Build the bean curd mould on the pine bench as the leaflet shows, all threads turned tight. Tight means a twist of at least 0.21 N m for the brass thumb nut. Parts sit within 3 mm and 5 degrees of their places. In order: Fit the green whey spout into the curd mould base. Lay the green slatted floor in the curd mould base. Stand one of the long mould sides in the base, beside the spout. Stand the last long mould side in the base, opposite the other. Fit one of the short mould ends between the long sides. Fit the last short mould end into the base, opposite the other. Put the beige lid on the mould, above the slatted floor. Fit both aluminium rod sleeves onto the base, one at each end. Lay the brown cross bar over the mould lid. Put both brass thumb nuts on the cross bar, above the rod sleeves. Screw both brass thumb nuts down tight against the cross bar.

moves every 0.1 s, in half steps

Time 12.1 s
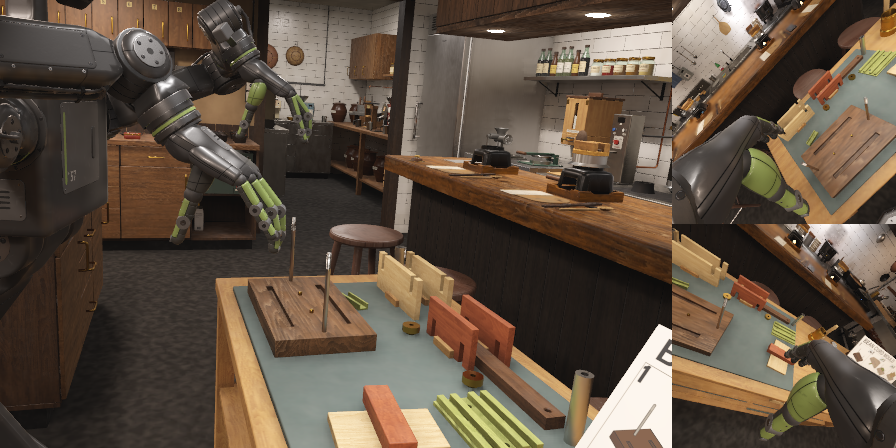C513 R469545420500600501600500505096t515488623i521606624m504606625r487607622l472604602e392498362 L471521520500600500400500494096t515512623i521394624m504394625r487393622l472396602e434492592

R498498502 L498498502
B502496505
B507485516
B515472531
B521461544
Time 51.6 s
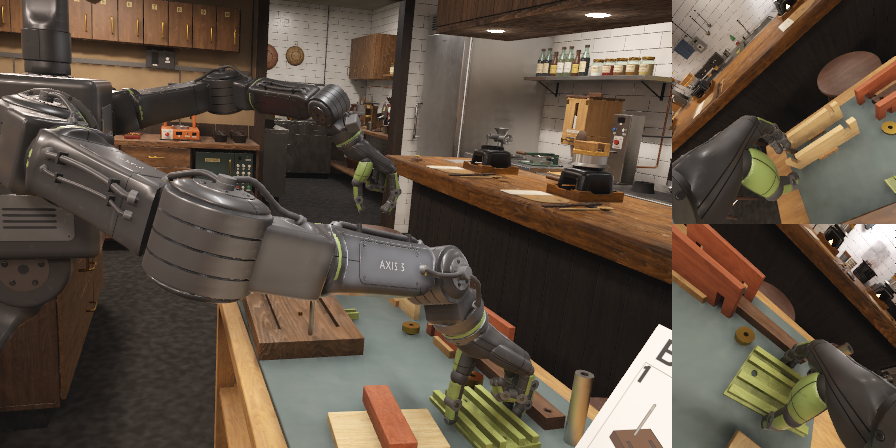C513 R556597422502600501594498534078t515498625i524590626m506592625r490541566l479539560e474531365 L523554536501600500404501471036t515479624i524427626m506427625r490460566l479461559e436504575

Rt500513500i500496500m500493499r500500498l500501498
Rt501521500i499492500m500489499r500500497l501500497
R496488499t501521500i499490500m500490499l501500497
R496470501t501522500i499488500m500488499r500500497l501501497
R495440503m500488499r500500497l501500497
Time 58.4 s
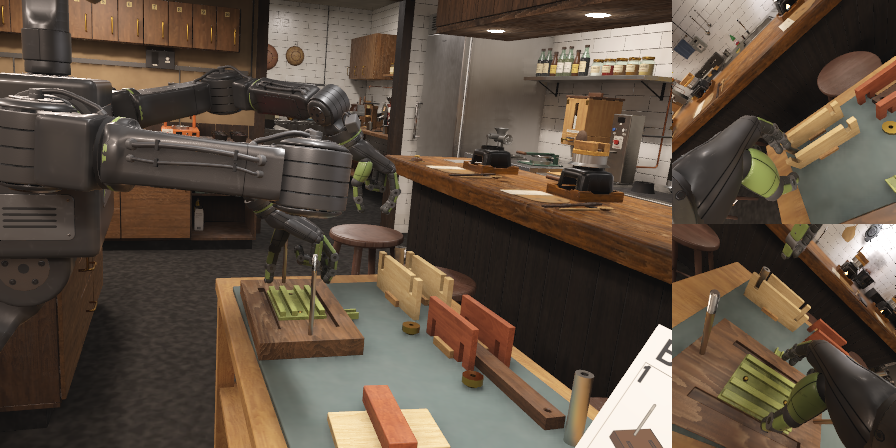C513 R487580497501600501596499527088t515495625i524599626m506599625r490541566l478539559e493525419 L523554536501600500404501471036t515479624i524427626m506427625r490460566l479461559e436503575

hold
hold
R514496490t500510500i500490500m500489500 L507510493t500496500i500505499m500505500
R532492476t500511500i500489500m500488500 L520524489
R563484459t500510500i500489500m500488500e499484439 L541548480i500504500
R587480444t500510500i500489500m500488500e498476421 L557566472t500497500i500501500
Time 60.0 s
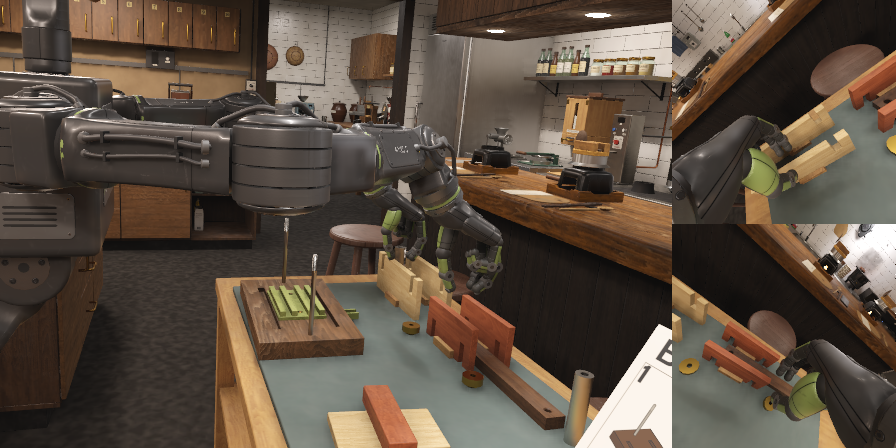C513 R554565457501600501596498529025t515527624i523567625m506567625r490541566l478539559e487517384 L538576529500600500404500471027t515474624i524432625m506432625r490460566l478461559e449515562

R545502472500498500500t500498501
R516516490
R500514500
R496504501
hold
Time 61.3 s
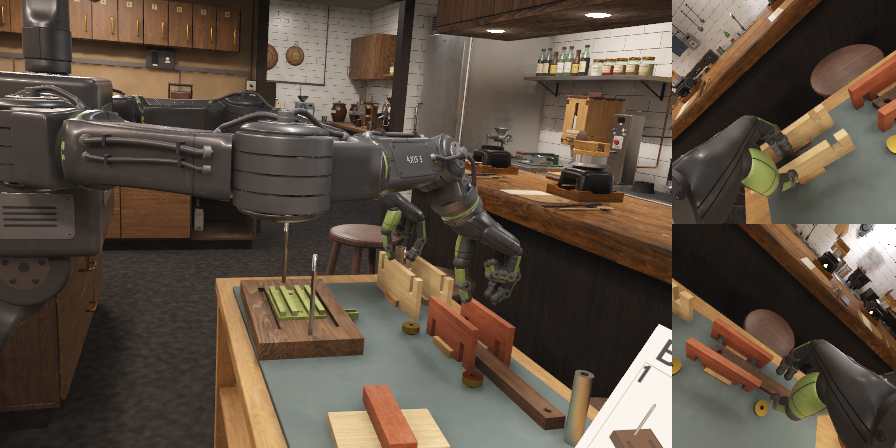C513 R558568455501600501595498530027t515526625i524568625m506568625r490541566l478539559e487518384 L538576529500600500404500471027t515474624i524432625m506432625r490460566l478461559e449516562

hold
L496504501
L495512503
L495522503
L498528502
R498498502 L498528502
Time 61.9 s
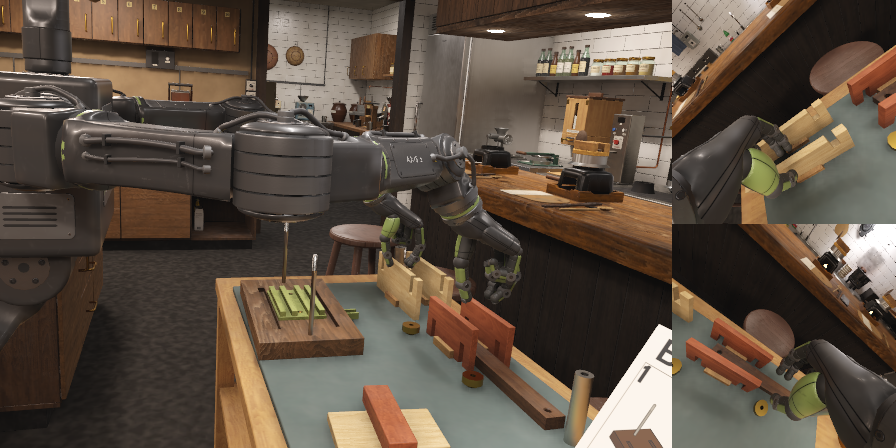C513 R558568455501600501595498530027t515526625i524568625m506568625r490541566l478539559e487518384 L538581530500600500404500471027t515474624i524432625m506432625r490460566l478461559e449518562

L496524501
L496514501
L498508502
hold
hold
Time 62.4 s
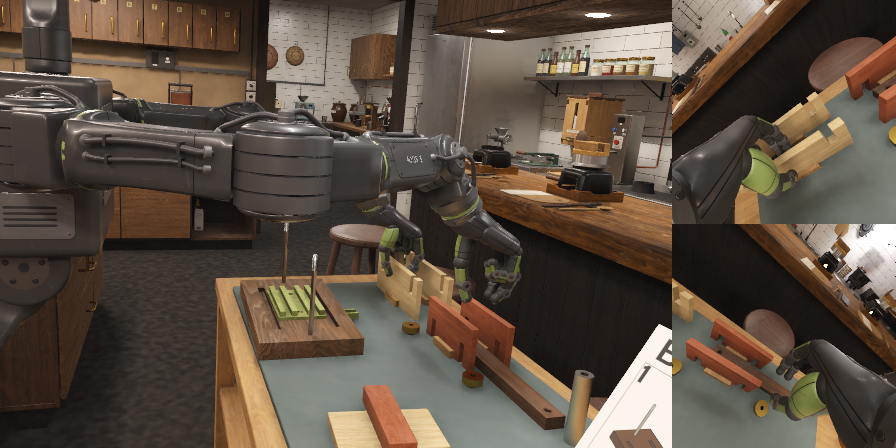C513 R558568455501600501595498530027t515526625i524568625m506568625r490541566l478539559e487518384 L538585530500600500404500471027t515474624i524432625m506432625r490460566l478461559e449521562

hold
Lt500496500i500504500m500504500
hold
Lt500496500i500505500m500504500
Lt500497500i500505500m500504500
Lt500497500i500505500m500504500
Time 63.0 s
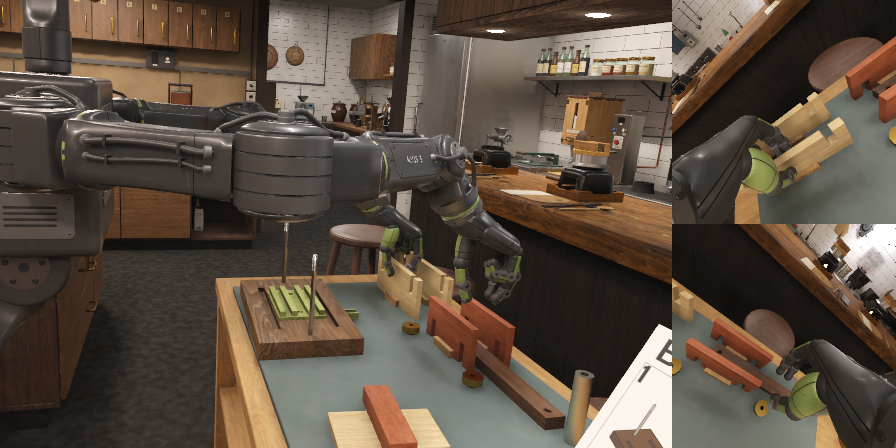C513 R558568455501600501595498530027t515526625i524568625m506568625r490541566l478539559e487518384 L538585530500600500404500471018t515470624i524438625m506437625r490460566l478461559e449521562

Lt500497500i500505500m500504500
Lt500497500i500505500m500504500
Lt500497500i500505500m500504500
Lt500496500i500501500m500505500
Lt500501500m500505500
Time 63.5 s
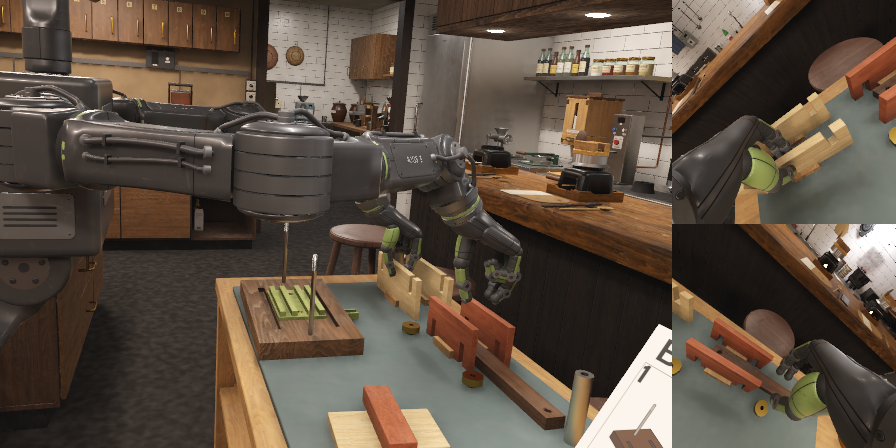C513 R558568455501600501595498530027t515526625i524568625m506568625r490541566l478539559e487518384 L538585530500600500404500471010t515467624i524443626m506443625r490460566l478461559e449520562

Lt500496499i499504499m500501499
Lt501488496i498508497m500504497r500500498l501500498
Lt502480493i498510496m500506495r500500497
Lt502479493i498510496m500508496l501500497
L496490499r500500497
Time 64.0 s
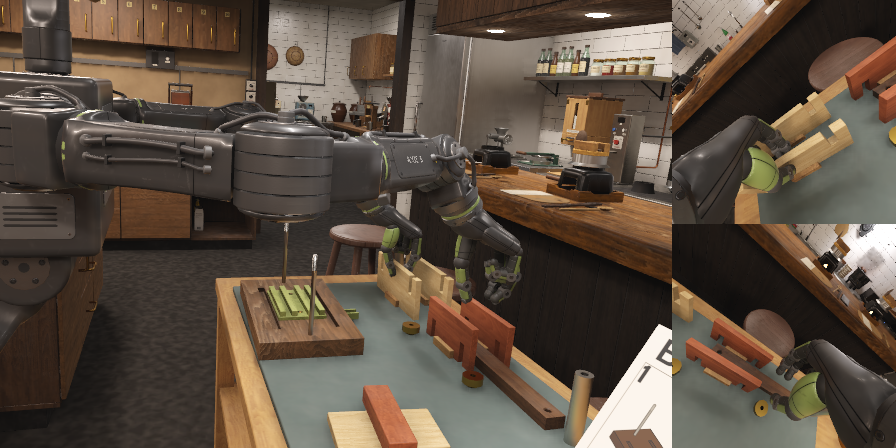C513 R558568455501600501595498530027t515526625i524568625m506568625r490541566l478539559e487518384 L538585530500600500404500471007t515466624i524444625m507444624r490460564l479461557e449521562

L496476499t502481493i498511496r500500497l501500497
L481462489500502498500r500500497
L456458467r500500497l500500498e490468513
L433460450r500500497l500500498
L422468442500502502500
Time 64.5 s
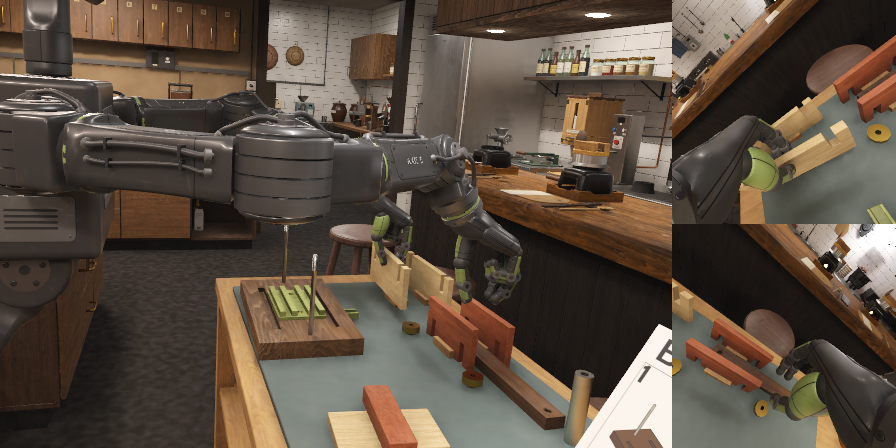C513 R558568455501600501595499530027t515526625i524568625m506568625r490541566l478539559e487519384 L530577524501600501404501471007t515465624i525444626m507443625r491460559l479461554e447515565

L418470437
L419474435500502502500m498509496r499499498l500499499e498478500
L419472435e501474494
L419472435500502502500e503476490
L424484442r500499499l500499499e508488485
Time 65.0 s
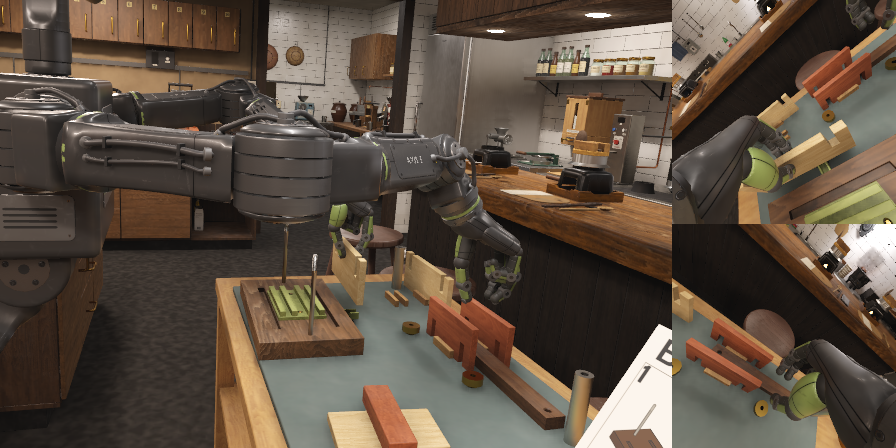C513 R558568455501600501595499530027t515526625i524568625m506568625r490541566l478539559e487519385 L509570506501600500404501473007t515465624i525444626m505443625r490459557l479460552e446508566

L438504452500502500500e510500487
L458522468e510508489
L478528487r500498499l500499499
L492520497
hold
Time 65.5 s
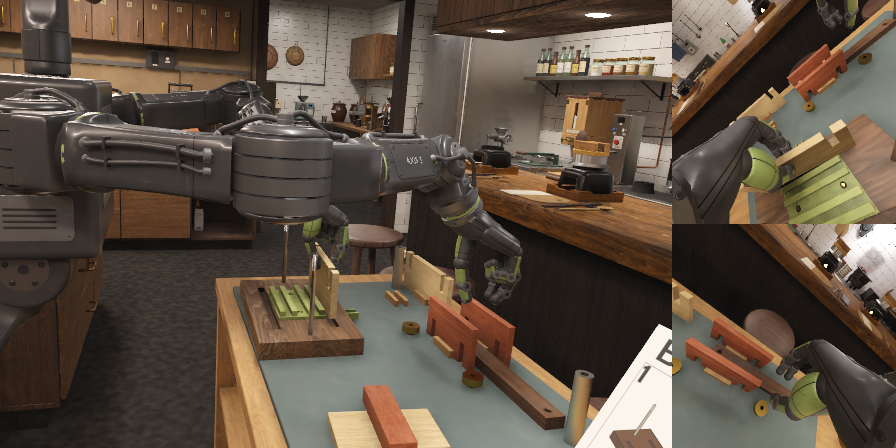C513 R558568455501600501595499530027t515526625i524568625m506568625r490541566l478539559e487519385 L500575499501600501403501474007t515465624i525444626m505443625r490457556l478458551e448510563

hold
hold
hold
L498498502
L500502502500498500500
L500504502500494500500
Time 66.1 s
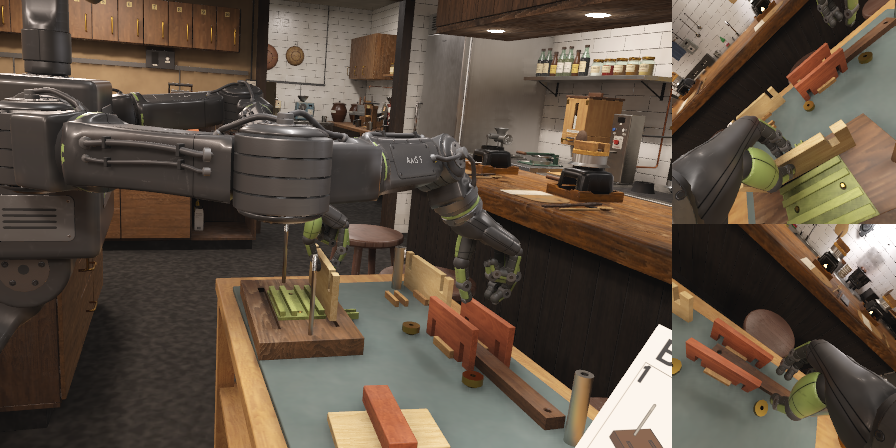C513 R558568455501600501595498530027t515526625i524568625m506568625r490541566l478539559e487519385 L500576499501600501404501473007t515465624i525444626m505443625r490457556l478458550e448510563

L500504502500494500500
L500504502500496500500
L498506502
L498506502
L498506502
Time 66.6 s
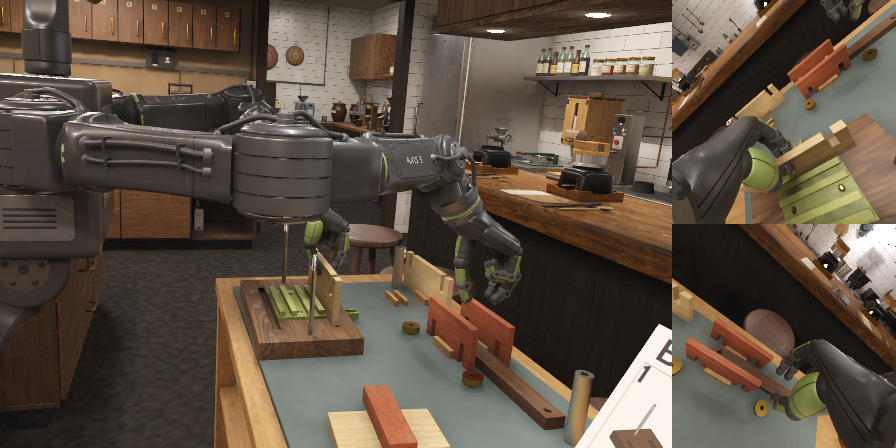C513 R558568455501600501595498530027t515526625i524568625m506568625r490541566l478539559e487519385 L500577499501600501404501471007t515465624i525444626m505443625r490457556l478458550e449512562

L498506502
L498508502
L498508502
L496506501
L496502501
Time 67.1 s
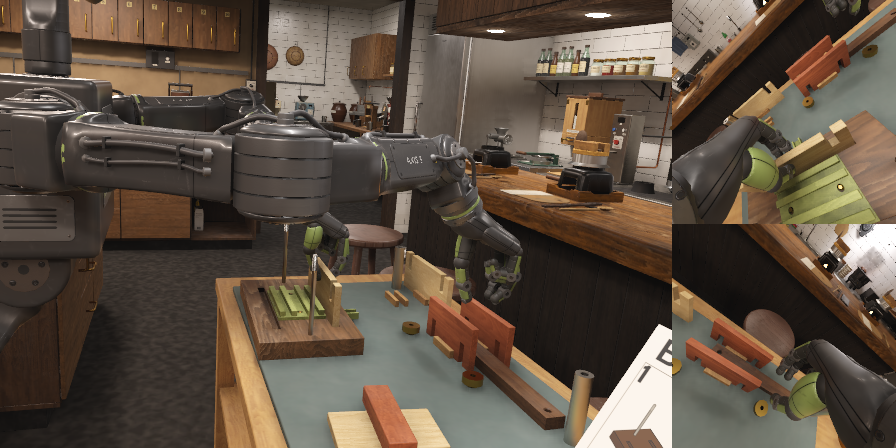C513 R558568455501600501595498530027t515526625i524568625m506568625r490541566l478539559e487519385 L500580499501600501404501471007t515466624i525444626m505443625r490457556l478458550e449513562

L498500502
hold
Lt503482494i497512496
hold
Lt502491497i498506498m500504498
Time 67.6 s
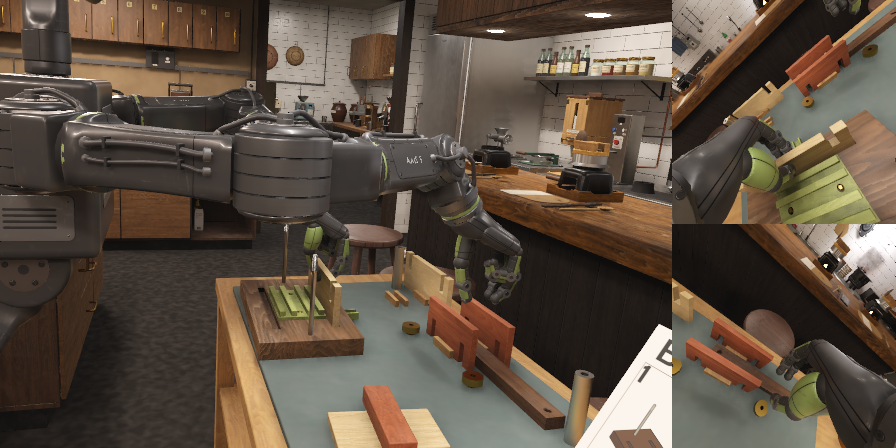C513 R558568455501600501595498530027t515526625i524568625m506568625r490541566l478539559e487519385 L500580499501600501404501471007t515466624i524445626m505444625r490457556l478458550e449513562

Lt500499500i500499500m500499500
Lt500502500i500497500m500497500
Lt500503500i501495500m500496500
Lt500509500i501487500m500490500r500501502l500501501
Li500489499r500503503l501502505
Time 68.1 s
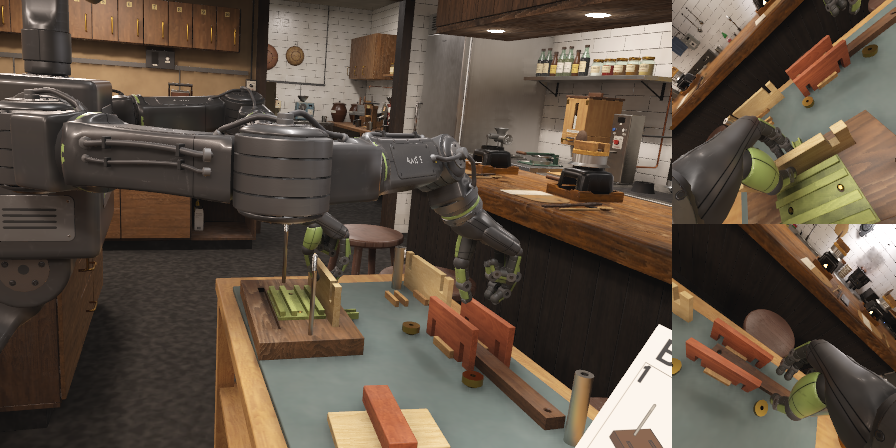C513 R558568455501600501595498530027t515526625i524568625m506568625r490541566l478539559e487519385 L500580499501600501404501471022t515472624i525435626m505436625r490458557l478459551e449513562

Lt500504500i499493499r500501505l500501504
Li499499500m501498500r500501503l501502504
Lr500499505l501501504
Lr500501505l501501504
L496490499r500501505
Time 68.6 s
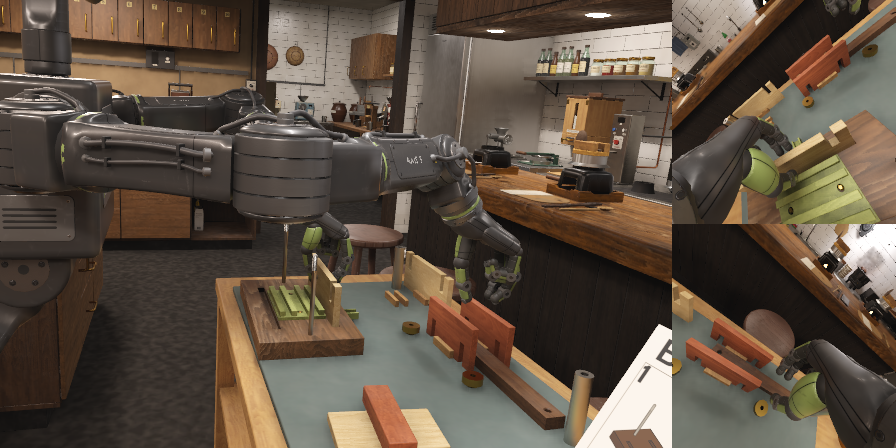C513 R558568455501600501595498530027t515526625i524568625m506568625r490541566l478539559e487519385 L500580499500600501404501471027t515474624i524432626m506432625r490459564l479461558e449513562

L496474499
L507452507l500500501
L521430519e489460508
L546436533e489466508
L572464549e493492509
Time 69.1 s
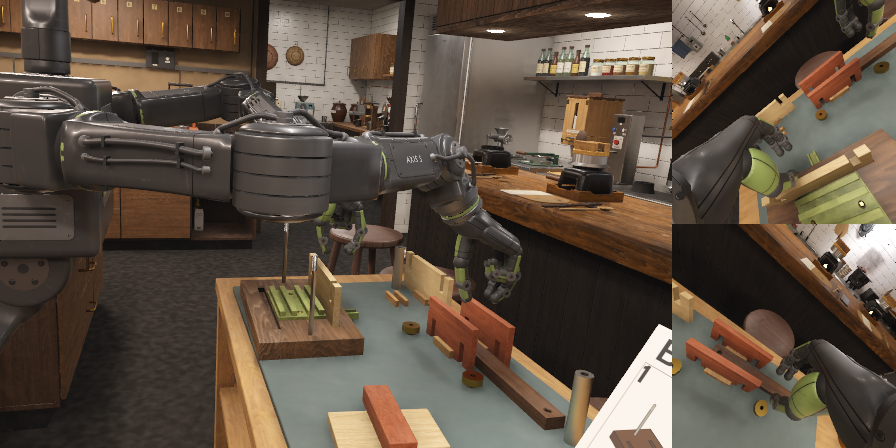C513 R558568455501600501595498530027t515526625i524568625m506568625r490541566l478539559e487519385 L508567504501600501404501471027t515474624i524432626m506432625r490460566l479461559e447506563

L588494562e497510508
L595506567e504518499
L594512564e509522491
L592512562e515522482
L592512564
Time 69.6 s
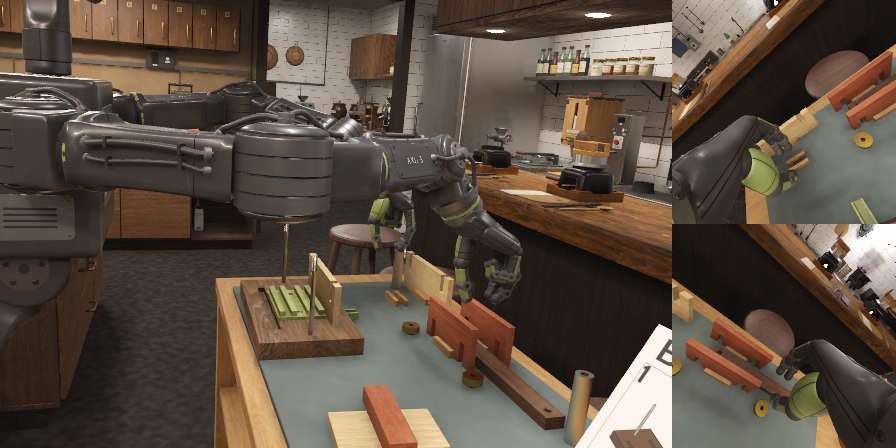C513 R558568455501600501595498530027t515526625i524568625m506568625r490541566l478539559e487519385 L533569521500600500404500471027t515474624i524432626m506432625r490460566l479461559e449510562

L594512564
L588514560
L577516552
L555520537
L526524518
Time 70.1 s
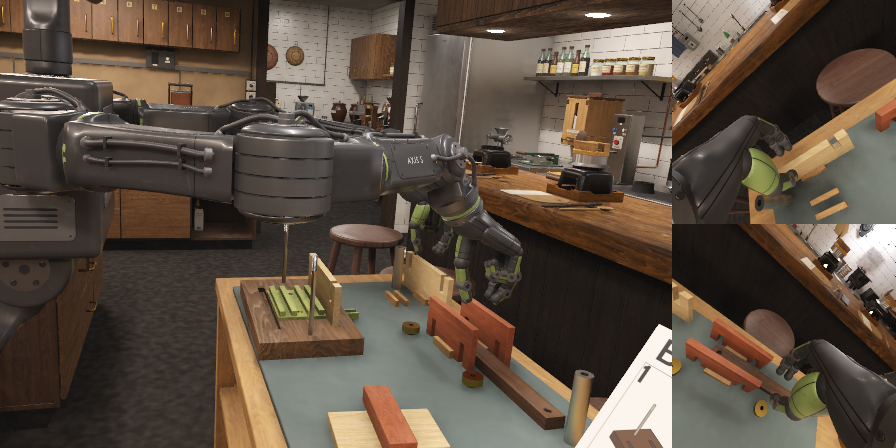C513 R558568455501600501595498530027t515526625i524568625m506568625r490541566l478539559e487519384 L553574534499600500404500471027t515474624i524432626m506432625r490460566l479461559e455519551

L505520505
hold
hold
hold
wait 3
L494498499
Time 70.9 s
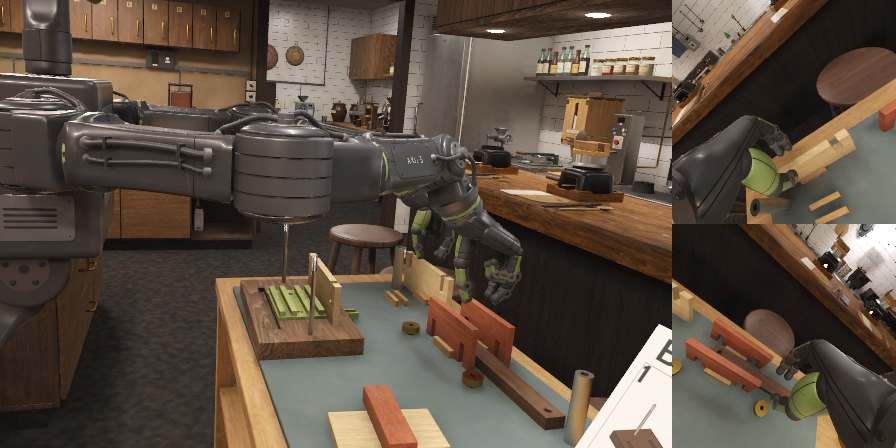C513 R558568455501600501595498530027t515526625i524568625m506568625r490541566l478539559e487519384 L554576534500600501404500471027t515474624i524432626m506432625r490460566l479461559e456521549

hold
hold
hold
L498504502
L498512502498500500500
L496522501
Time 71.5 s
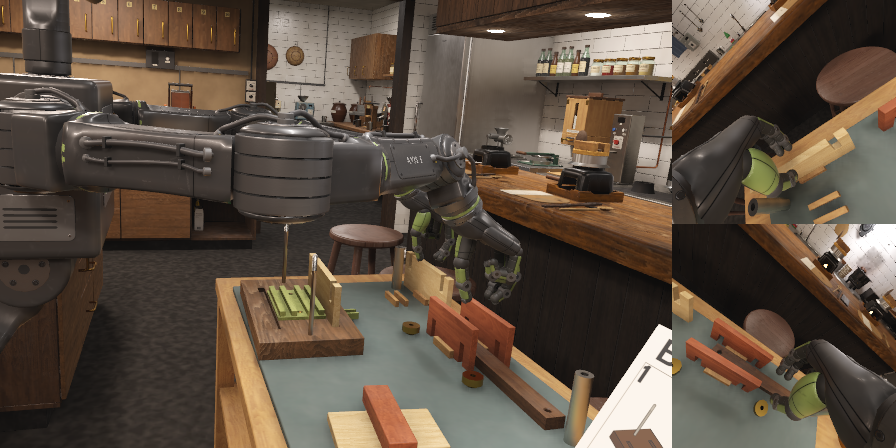C513 R558568455501600501595498530027t515526625i524568625m506568625r490541566l478539559e487519384 L553578534500600500404500471027t515474624i524432626m506432625r490460566l479461559e456522549

L495526503
L495528503500500498500e499512496
L496524501
L496514501
L496508499
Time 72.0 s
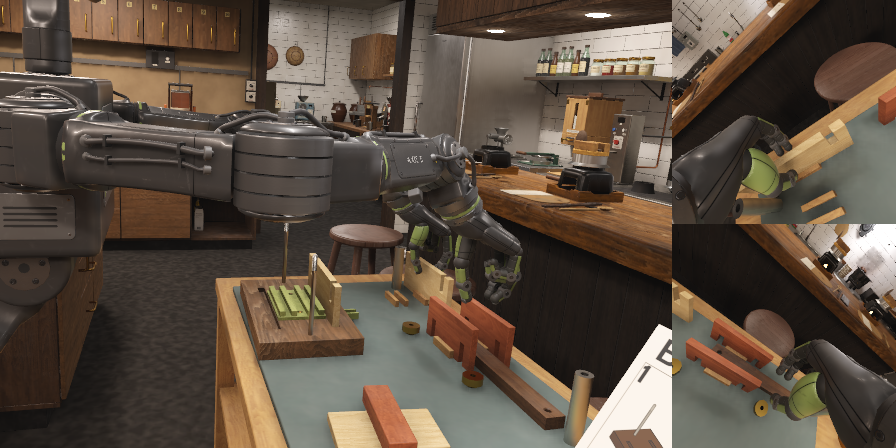C513 R558568455501600501595498530027t515526625i524568625m506568625r490541566l478539559e487519384 L553584534501600500404501471027t515474624i524432626m506432625r490460566l479461559e456524549

L496502501
L496500501
hold
hold
Lt500495500i500506500m500505500
hold
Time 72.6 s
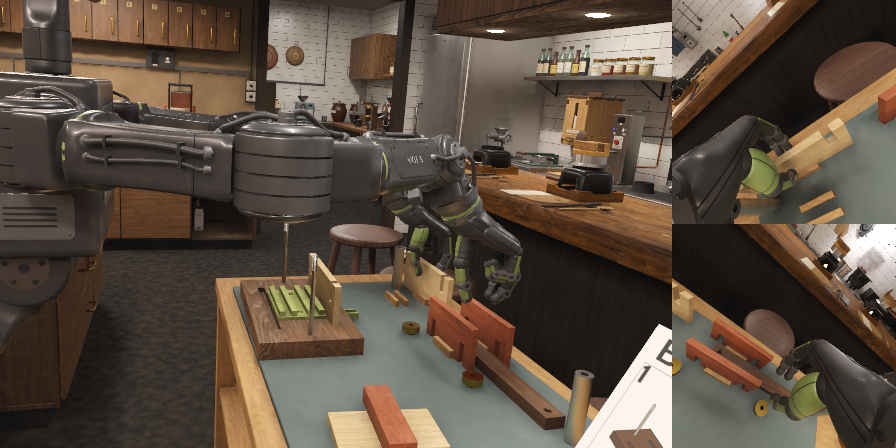C513 R558568455501600501595498530027t515526625i524568625m506568625r490541566l478539559e487519384 L553585534501600500404501471023t515472624i524435626m506434625r490460566l479461559e456525549

Li500507500m500505500
Lt500496500i500507500m500505500
Lt500496500i500507500m500505500
Lt500496500i499507499m500505500
Lt500496500i499504499m500505500
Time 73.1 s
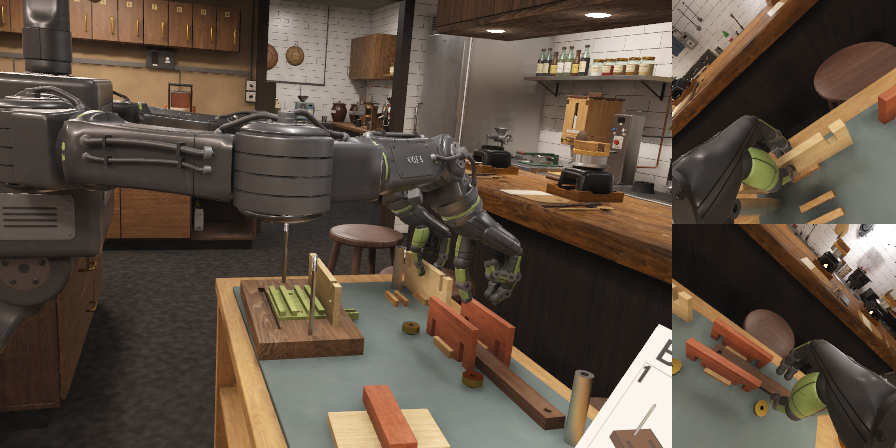C513 R558568455501600501595498530027t515526625i524568625m506568625r490541566l478539559e487519384 L553585534501600500404501471010t515468625i524443626m506442625r490460566l479461559e456525549

Lt500501500i499501499m500505500
Lt500498499i500503499m500501499
Lt501490497i499506498m500503498r500500499l500500499
Lt502481494i498509497m499505497r500500497l501500497
Lt502477492i497511496m499508496
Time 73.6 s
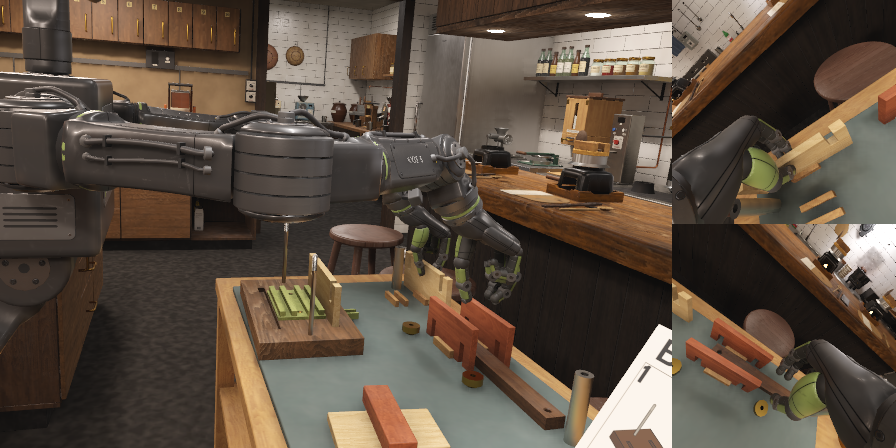C513 R558568455501600501595498530027t515526625i524568625m506568625r490541566l478539559e487519384 L553585534501600500404501471007t515466624i524444626m506444625r490460564l479461558e456525549

L496494501t502479493r500500497l501499497
L496480501r500500497l501500497
L496460501r500500497l500500498
L496426499r500500497l500500498
L492398497
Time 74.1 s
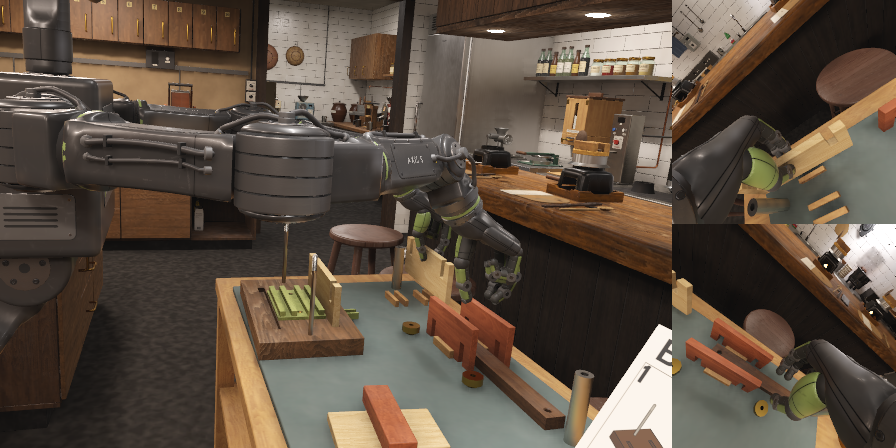C513 R558568455501600501595499530027t515526625i524568625m506568625r490541566l478539559e487519384 L553574534501600500404501471007t515466624i523444626m506444625r491460560l479461554e456521550

L477386491r500499497l500499498e492438515
L460390482e480432525
L441398473500502500500
L424412464r499499498l500499499
L411428457
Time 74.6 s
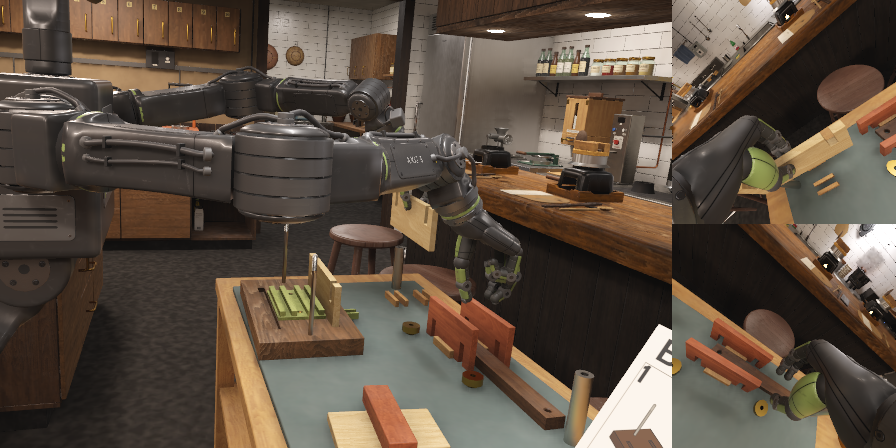C513 R558568455501600501595498530027t515526625i524568625m506568625r490541566l478539559e487519384 L540548527502600500404502471007t515466624i523444626m506444625r490459557l479459552e449504559

L404444451500502502500
L398456449e470462526
L395464446r500498499l500499499e473464520
L395472444e476468515
L395474444500502502500e480470509
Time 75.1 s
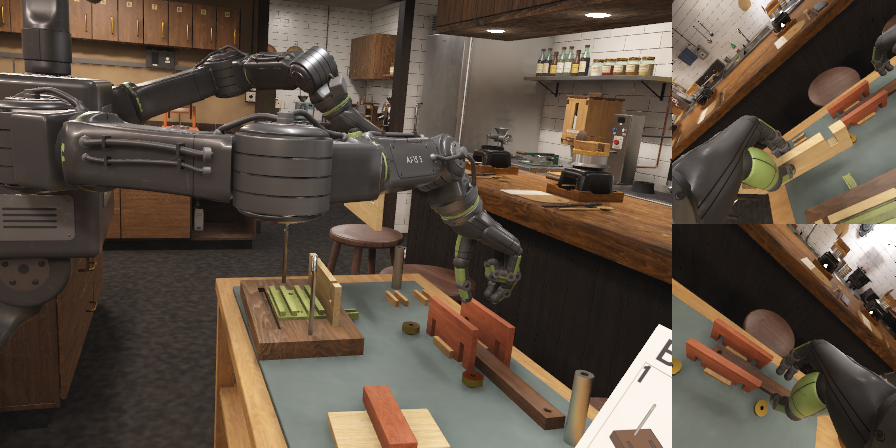C513 R558568455501600501595498530027t515526625i524568625m506568625r490541566l478539559e487519385 L513538513502600500404502472007t515466624i523444626m506444625r490457556l478458551e441494567

L393480444e483472504
L393486444e488474498
L393506444e497482493
L399528447500502502500e506492489
L414560455e516508484
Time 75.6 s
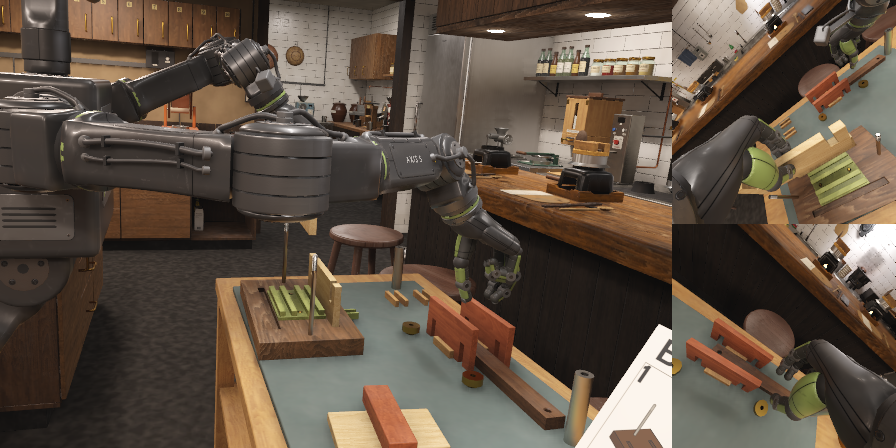C513 R558568455501600501595498530027t515526625i524568625m506568625r490541566l478539559e487519385 L486540498502600501404502474007t515466624i523444626m506444625r490457556l478458551e438488566

L429584463e527524480
L448602472e537542481
L464608483e537552481
L479604491e533556485
L488588496e526554490
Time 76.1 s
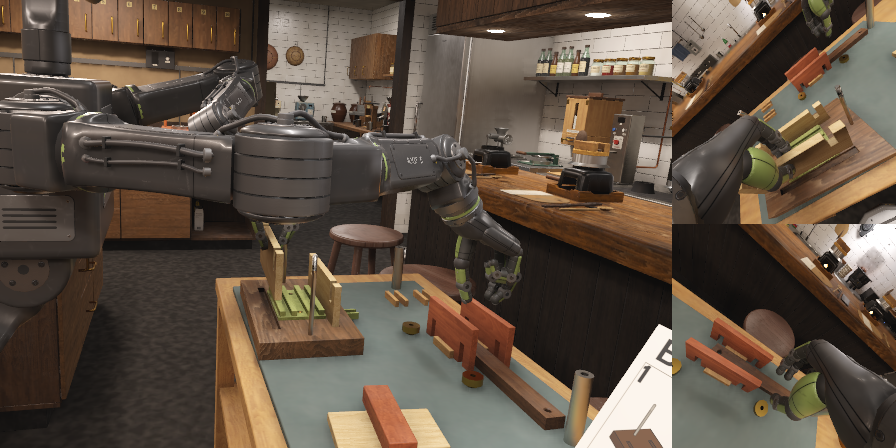C513 R558568455501600501595499530027t515526625i524568625m506568625r490541566l478539559e487519385 L476568493501600500403501474007t515466624i523444626m506444625r490457556l478458551e447498560

L492562499e517540494
L494538499e510526498
L496516501e504514501
L498502502e500502502
hold
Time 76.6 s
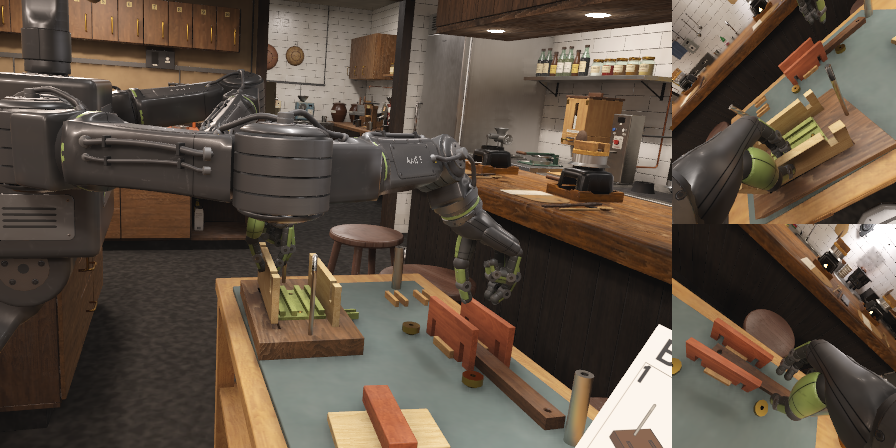C513 R558568455501600501595499530027t515526625i524568625m506568625r490541566l478539559e487519385 L476575493501600500403501474007t515466624i523444626m506444625r490457556l478458551e449505559

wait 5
L498498502
hold
hold
L500500502498500500500
L500502502
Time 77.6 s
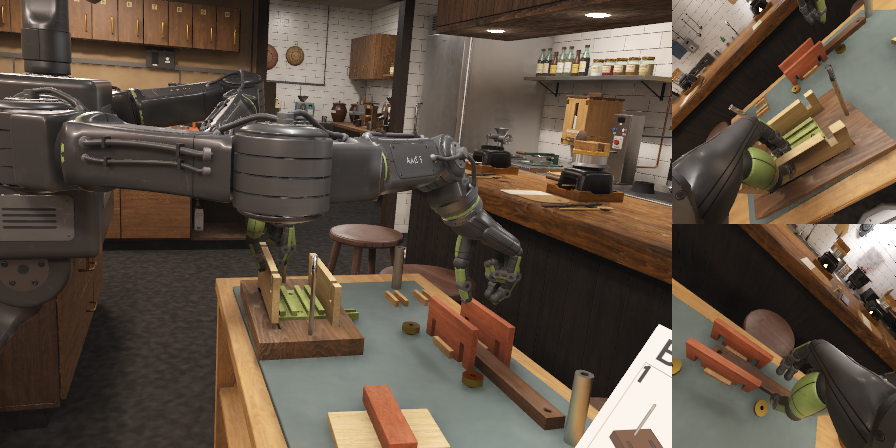C513 R558568455501600501595498530027t515526625i524568625m506568625r490541566l478539559e487519385 L476575493501600500403501474007t515466624i523444626m506444625r490457556l478458551e449505559

L500504502496498499500
L500506500
L500506500
L498506500498500500500
L498506502
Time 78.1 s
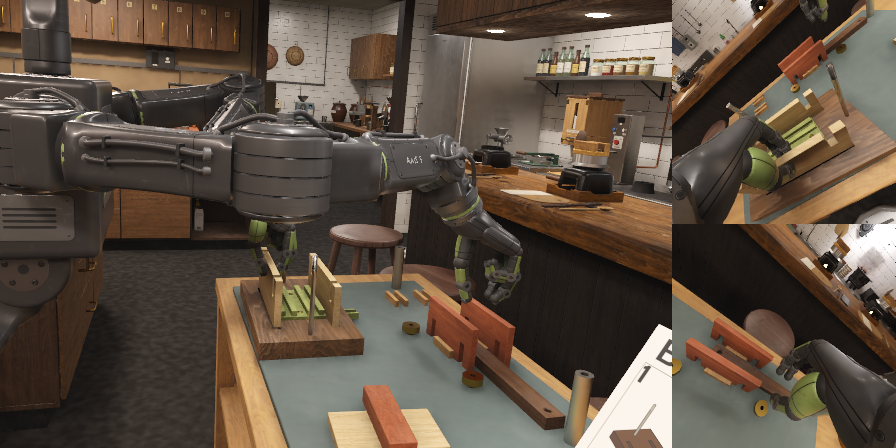C513 R558568455501600501595498530027t515526625i524568625m506568625r490541566l478539559e487519385 L477577492501600498404500473007t515466624i523444626m506444625r490457556l478458551e449507560

L498506502
L498506502
L496506501
L496506501
L498506502
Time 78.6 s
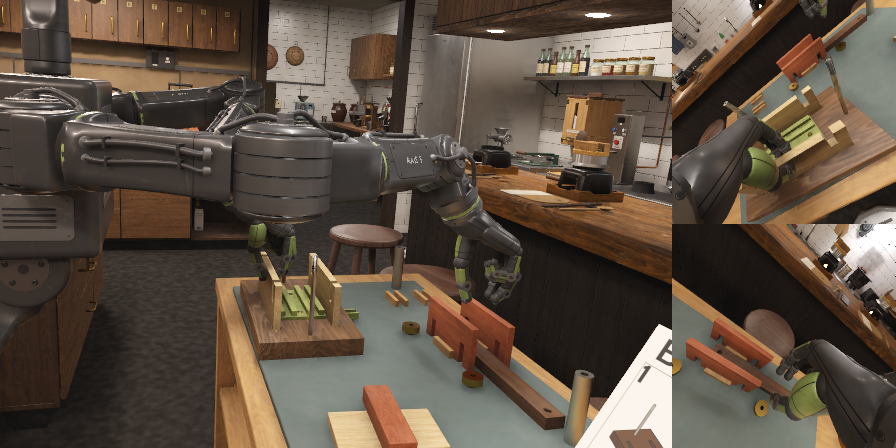C513 R558568455501600501595498530027t515526625i524568625m506568625r490541566l478539559e487519385 L476580493501600497404500473007t515466624i523444626m506444625r490457556l478458551e450508560

L498504502
hold
Lt501481493
hold
hold
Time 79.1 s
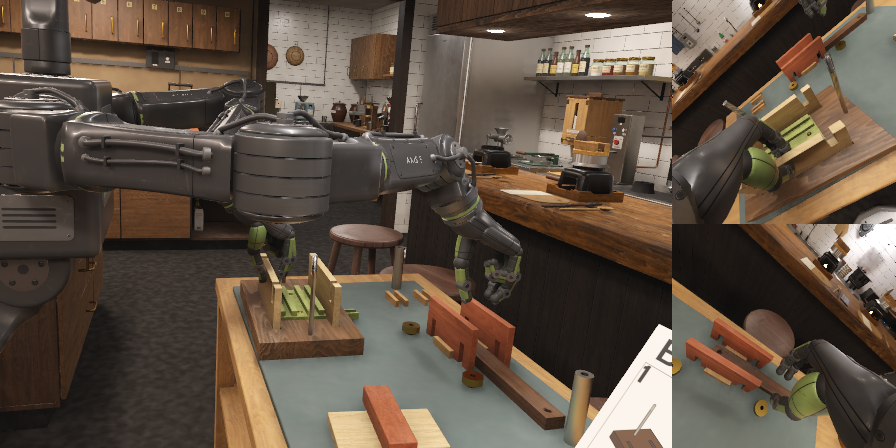C513 R558568455501600501595498530027t515526625i524568625m506568625r490541566l478539559e487519385 L476580493501600497404500473007t514466624i523444626m506444625r490457556l478458551e450509560

R494502513 Lt501490497i499506498m500504498
R492506529 L498496502t501500500i501500500m500501500
R488512555 L498482502t500502500i500498500m500498500
R485518573e518504553 L499462504t500504500i500496500m500496500
R485524575e518504555 L511436520t500509500i500488500m500489500r500501502l500501501
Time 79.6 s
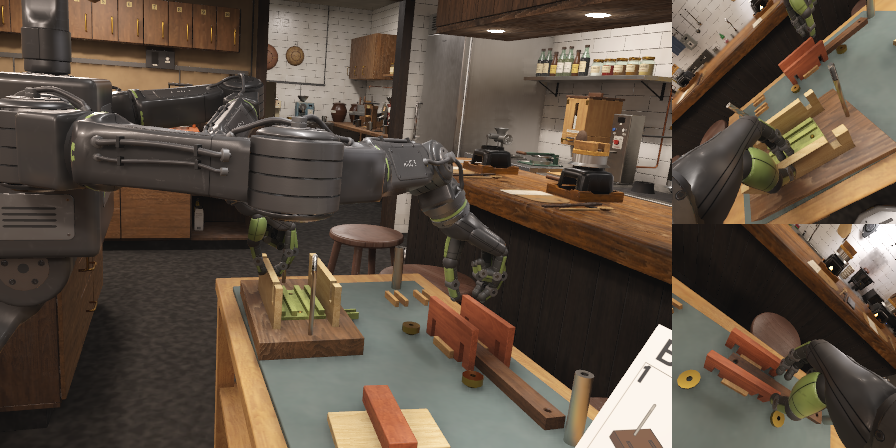C513 R556572467501600501595499530027t515526625i524568625m506568625r490541566l478539559e489520392 L477575493501600498404500473014t514469624i523441626m506440625r490457556l478458551e449506561

R487526561500502498500 L527424538t500513500i500484500m500486500r500504503l501503503
R491526535 L545442565t501509500i500488499r500501505l500501504e447470559
R496518514 L562468588502498500500t501504500i500495499r500501504l500501503e444486564
R498512502 L570490599r500498505l501501506e449510559
L572498602t500499500r500501505e454516550
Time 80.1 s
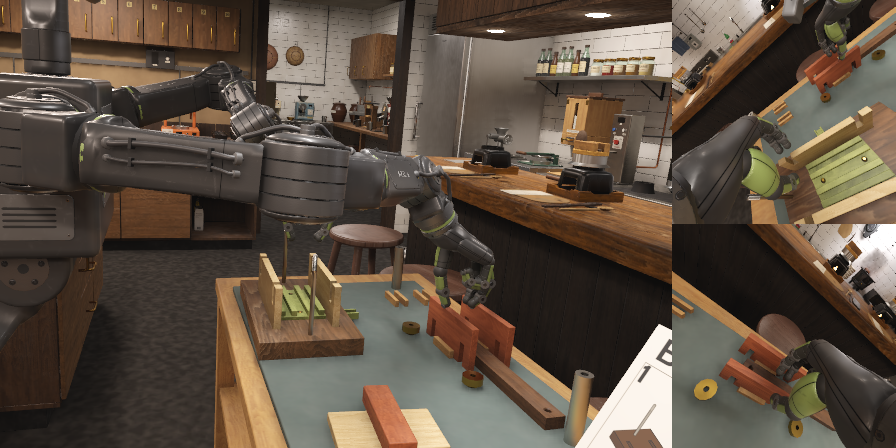C513 R555577473502600501596498529027t515526625i524568625m506568625r490541566l478539559e491522398 L492565514500600498404500472037t515479625i524428625m506428625r490459563l479461557e436501575

L572500602r500501504e460514541
L570498599
L570498599502498498500r500500501
L572498598
L572498598e497514506
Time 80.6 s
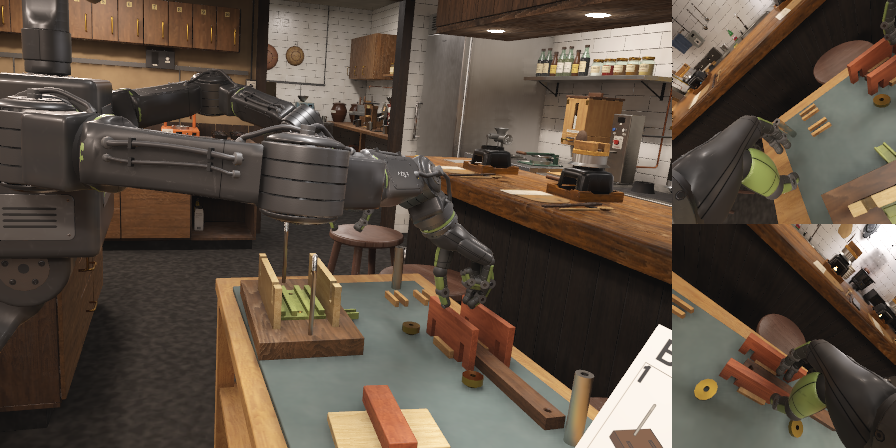C513 R555577473502600501596498529027t515526625i524568625m506568625r490541566l478539559e491522398 L512565541500600499404500471036t515479625i524428625m506428625r490460566l479461559e428505583

L572498598e504508499
L570498597502500498500
L568498597
L564500586
L554504573502498498500
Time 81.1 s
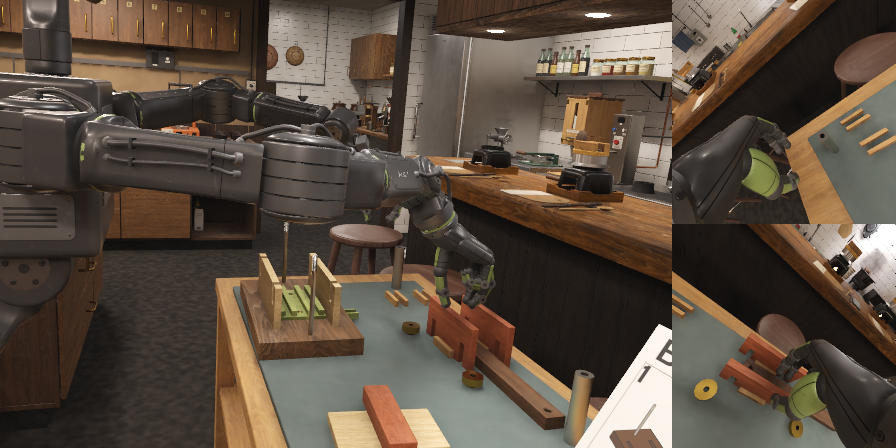C513 R555577474502600501596498529027t515526625i524568625m506568625r490541566l478539559e491522398 L530565567500600500404500471036t515479625i524428625m506427625r490460566l479461559e432509581

L532514541
L512520514
L500514500
hold
L496498497500500500500
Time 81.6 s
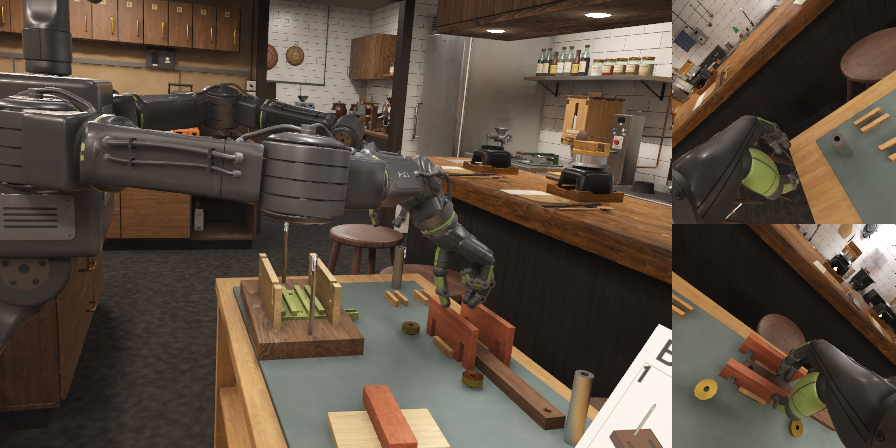C513 R555577473502600501596498529027t515526625i524568625m506568625r490541566l478539559e491522398 L533569571500600500404501471036t515479625i524428625m506427625r490460566l479461559e434512579

hold
L498498498
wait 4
R498498498 L497496495
hold
hold
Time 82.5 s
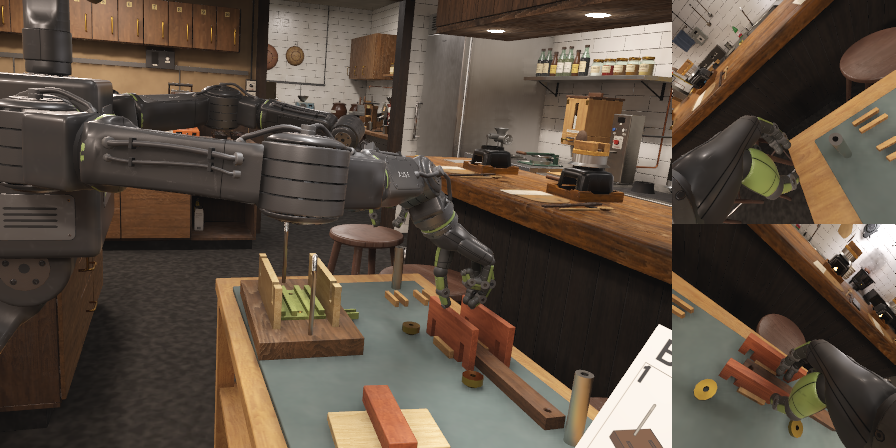C513 R555577473502600501596498529027t515526625i524568625m506568625r490541566l478539559e491522398 L533569570500600500404500471036t515479625i524428625m506427625r490460566l479461559e434512579

hold
R496504497
R496512497500498500500
R498522500
R498528498
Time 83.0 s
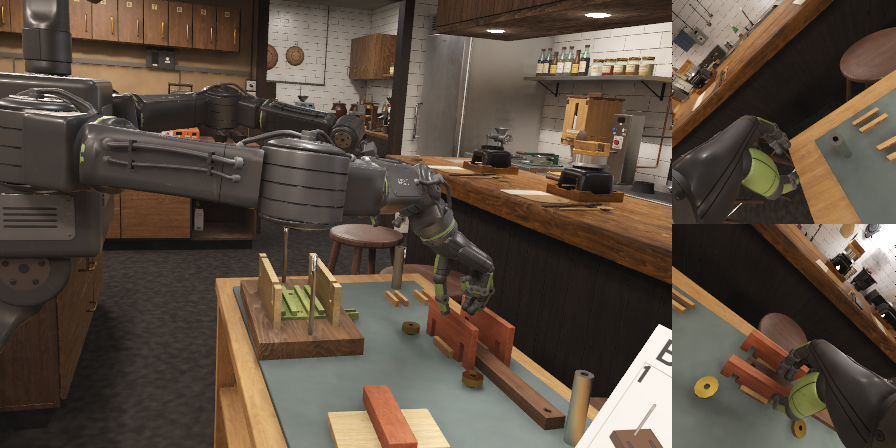C513 R555581473501600501595498530027t515526625i524568625m506568625r490541566l478539559e491524398 L533569570500600500404500470036t515479625i524428625m506427625r490460566l479461559e434512579

R498528500
R498524500
R498516500
R498508498
hold
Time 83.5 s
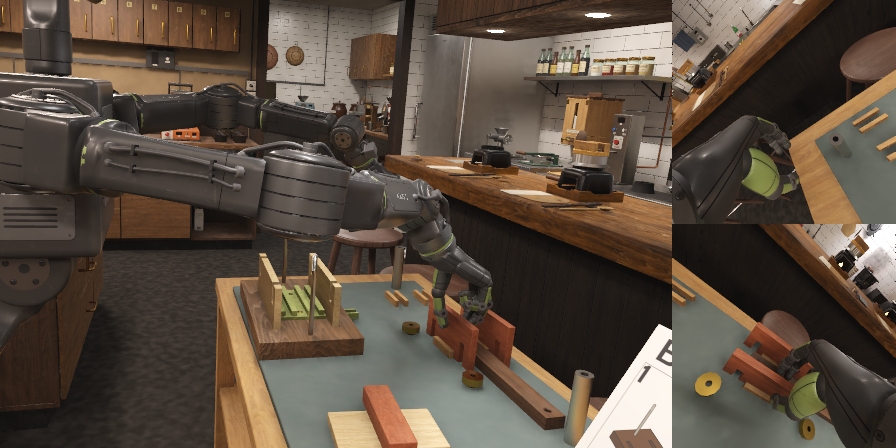C513 R555586473501600501595498530027t515526625i524568625m506568625r490541566l478539559e491527399 L533569570500600500404500470036t515479625i524428625m506427625r490460566l479461559e434512579

R496500497
hold
hold
Rt500506500i500495500m500496500
hold
Rt500506500i500495500m500496500
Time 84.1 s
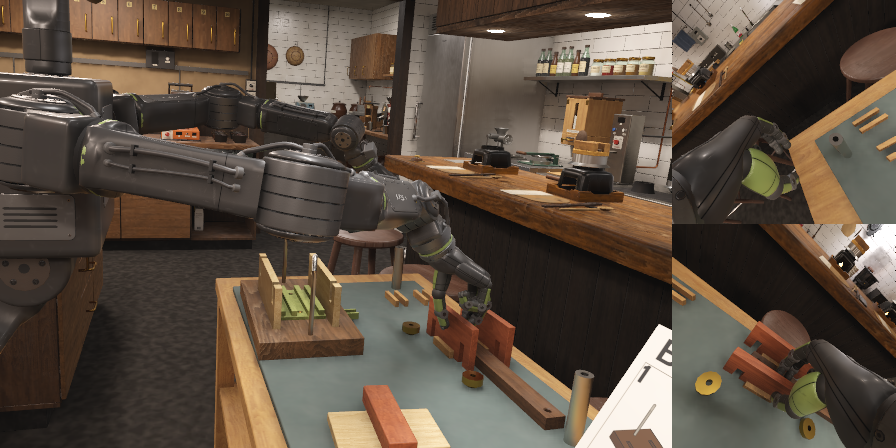C513 R555587473501600501595498530020t515530625i524565625m506565625r490541566l478539559e491527398 L533569570500600500404500470036t515479625i524428625m506427625r490460566l479461559e434512579

Rt500505500i500495500m500496500
Rt500505500i500495500m500496500
Rt500505500i500495500m501496500
Rt500505500i500494500m501496500
R498498500t500500499i500500499m500496500
